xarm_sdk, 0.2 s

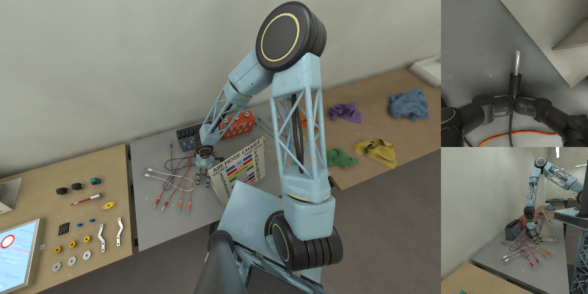R 249 426 7, -5 -1 -100, -98 -21 5, 0, tips 0 -13 158, 30 108 170, 0 8 160, -30 105 172. Camera -2 229 867, 42 19 -89, 40 -92 0
arm.set_servo_cartesian([248.6, 426.3, 7.4, 176.9, 0.0, -78.1])
arm.set_gripper_position(0)
arm.move_thumb(0.0, -13.2, 157.5)
arm.move_index(30.3, 108.1, 170.2)
arm.move_middle(0.0, 8.2, 159.9)
arm.move_ring(-30.3, 105.2, 172.0)

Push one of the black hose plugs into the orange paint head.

arm.set_servo_cartesian([248.3, 426.7, 4.9, 178.1, -0.4, -78.3])
arm.move_thumb(0.0, -7.6, 154.4)
arm.move_index(30.3, 108.8, 169.6)
arm.move_middle(0.0, -0.8, 154.7)
arm.move_ring(-30.3, 108.3, 169.7)
